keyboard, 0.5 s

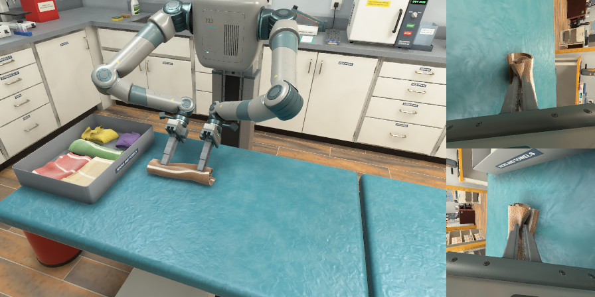R -211 694 917, -26 57 -78, 18 82 54, 8. L -67 693 884, -26 57 -78, -18 -82 -54, 7. Base. Camera 724, 1 56 83, 100 -3 0

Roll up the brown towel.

R> d5 f1 w15 k1 x1 L> d2 f1 w6 k1 x2
